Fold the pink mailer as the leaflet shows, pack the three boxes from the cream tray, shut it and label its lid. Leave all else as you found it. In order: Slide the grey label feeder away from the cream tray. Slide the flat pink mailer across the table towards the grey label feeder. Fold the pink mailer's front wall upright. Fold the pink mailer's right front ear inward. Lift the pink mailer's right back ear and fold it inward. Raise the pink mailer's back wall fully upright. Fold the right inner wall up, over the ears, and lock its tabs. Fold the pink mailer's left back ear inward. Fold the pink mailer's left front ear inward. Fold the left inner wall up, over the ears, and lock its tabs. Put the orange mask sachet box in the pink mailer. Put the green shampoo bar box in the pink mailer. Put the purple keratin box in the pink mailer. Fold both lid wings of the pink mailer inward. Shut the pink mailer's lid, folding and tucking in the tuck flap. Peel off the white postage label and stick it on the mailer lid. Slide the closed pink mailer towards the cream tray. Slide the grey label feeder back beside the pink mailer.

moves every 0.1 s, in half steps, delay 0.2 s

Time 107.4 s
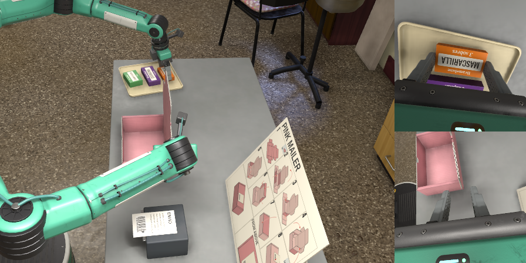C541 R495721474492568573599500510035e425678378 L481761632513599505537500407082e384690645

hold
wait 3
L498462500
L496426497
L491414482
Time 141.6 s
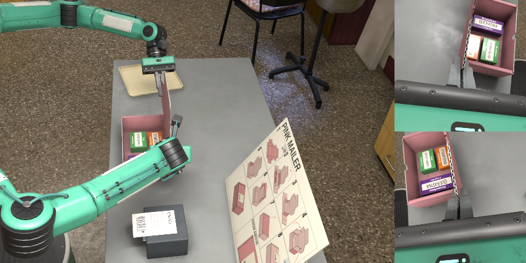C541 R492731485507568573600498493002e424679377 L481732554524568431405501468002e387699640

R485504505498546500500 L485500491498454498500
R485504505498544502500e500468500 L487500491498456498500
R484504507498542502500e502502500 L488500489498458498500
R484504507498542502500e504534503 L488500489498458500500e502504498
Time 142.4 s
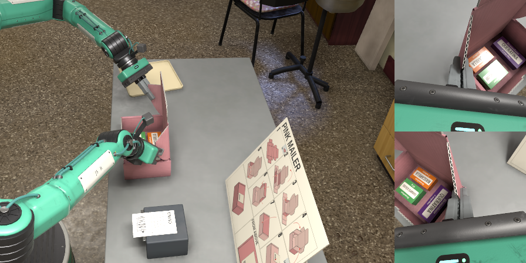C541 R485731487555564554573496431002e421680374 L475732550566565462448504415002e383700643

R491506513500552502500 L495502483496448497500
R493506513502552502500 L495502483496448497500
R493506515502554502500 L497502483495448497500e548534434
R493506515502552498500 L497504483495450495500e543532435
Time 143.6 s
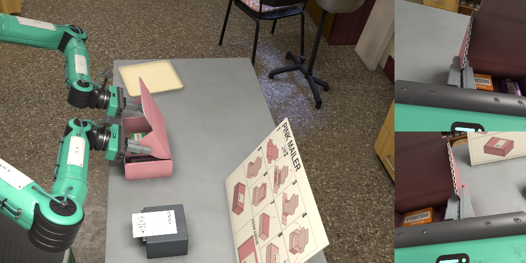C541 R477737492596524512511502401002e433704397 L469738543596525515515500401002e390724624

hold
hold
L496504501498500502510
L496504501498500502508
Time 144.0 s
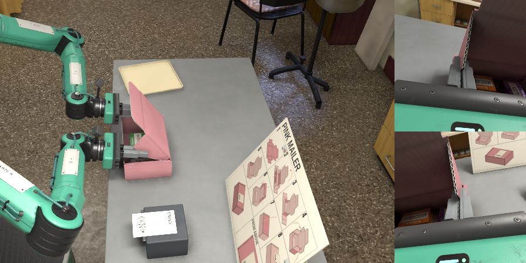C541 R476739492598515512512502401002e432705397 L468739543598516514514500401002e389725624

hold
L500500502
L500500502498500500509
hold
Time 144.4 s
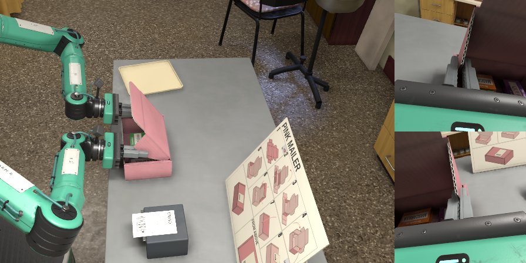C541 R476739492598516512512502401002e433705397 L468740543598517514514499401010e389725624

L498498500
hold
L490496500502502502500
L454488495
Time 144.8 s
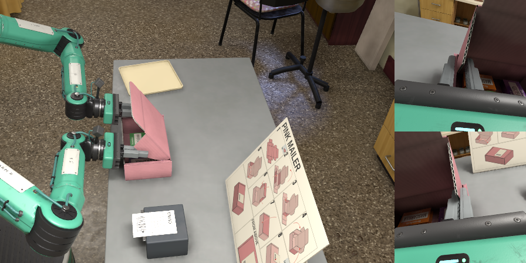C541 R476739492598516512512502401002e432705397 L468740543598517514514499401019e388725624

L425478495502506509506e486494520
L435466508506518530500e489456547
L461456523511530549508e486420571
L476452530513536560500e474428570
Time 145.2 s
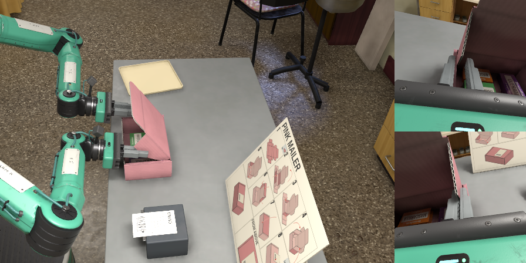C541 R476739492598516512512502401002e433705397 L457737542597522510511501401025e386722629

L480450531512540562506e467450555
L482448531513542560500e477462536
L482446529515542560506e501442525
L490446520521546557500
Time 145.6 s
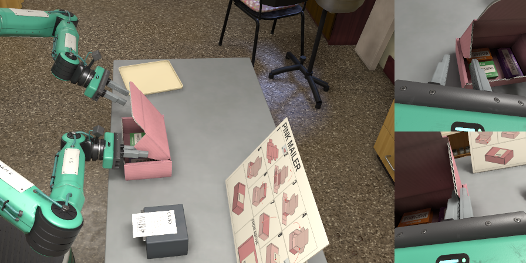C541 R476739492598516512512502401002e432705397 L453727548579560490482509402037e381710641

L502444511526550552505
L515444499530556545500
L526444491533560537505
L536446485538564532500
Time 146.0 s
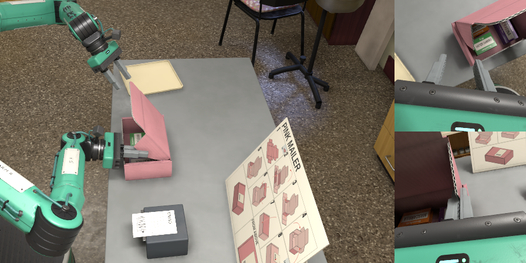C541 R476739492598516512512502401002e433705397 L452716552545587482447510416048e389694640

L541446480539566530503
L542454465533562527500e576412417
L542464453526554525500e562396414
L539478438516540524500e555420409
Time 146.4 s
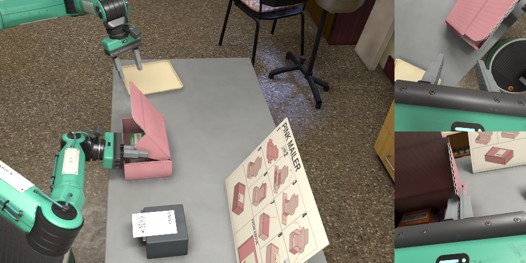C541 R476739492598516512512502401002e433705397 L460705549516598492413510453056e405678625

L534494421506530524500e550446402
L533506407499524524500e548470391
L532508402497520524500e546488381
L518524430497514516500
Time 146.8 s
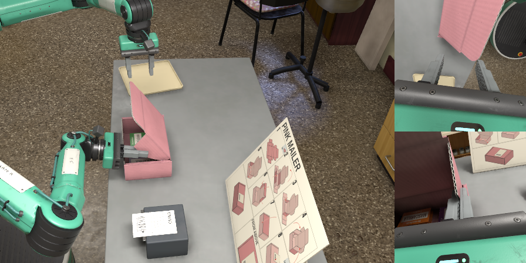C541 R476739492598516512512502401002e433705397 L469702535496600499402496480056e416664604

L502540472
L488544500
L481540504
L478540500
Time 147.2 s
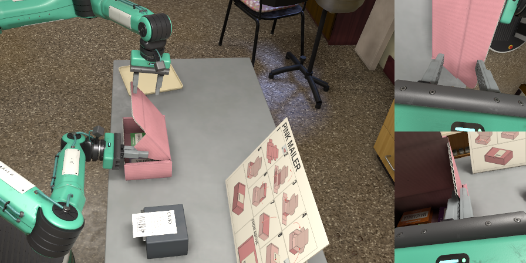C541 R476739492598516512512502401002e433705397 L471709523486599498402486488056e420667594

L480542500
L484544501
L490544500500498498497
L494536501e499514504
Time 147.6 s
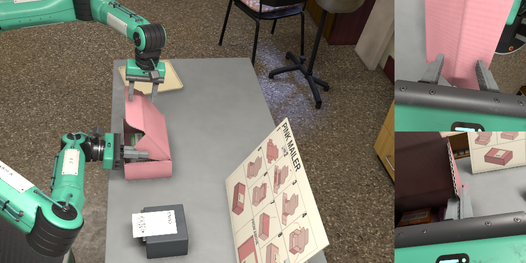C541 R476739492598515512512501401002e433705397 L468715522486599498402486488056e420672597

L498528502501500496493
L500522502502500490500
L502518502501500484496
L502516502502500478500
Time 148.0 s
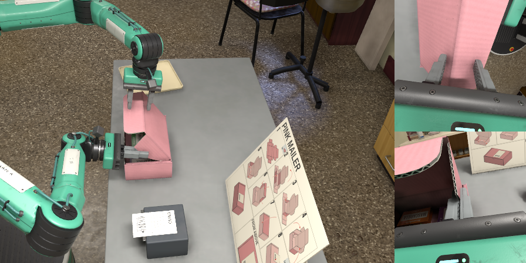C541 R476739492598515511511501401002e433705397 L466721522487599498402487488048e419674598

L504518503503500474495
L505518503504500472500
L507518504503500474495
L507518504503500474500
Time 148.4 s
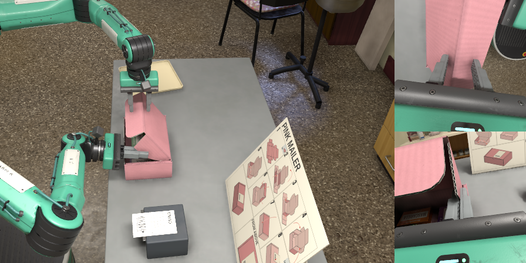C541 R476739492598515511511501401002e433705397 L467722522503600501401503488040e418673602

L507518504504500472495
L507516504504500470500
L507514504504500470490e496500511
L506512501502500480494e496496507
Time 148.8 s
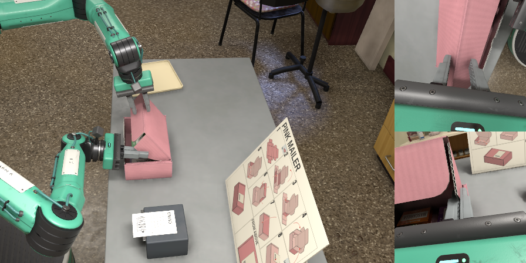C541 R476739492598515511511501401002e433705397 L469724522524597503404524488031e417673605

Le500504502
hold
hold
hold
